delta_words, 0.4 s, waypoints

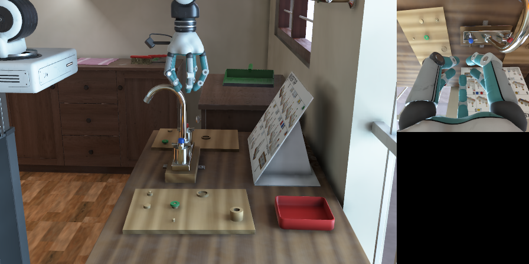R -35 262 1270, 0 100 0, 85 0 53, 33, tips 0 -25 147, 24 -8 146, 15 20 147, -15 20 147, -24 -8 147. Base. Camera 1352, 0 30 95, 100 0 0

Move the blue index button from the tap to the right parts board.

R left 4 down 79 away 7 open 1t500500499i500500500m500500500r500500500l500500500 B500500500
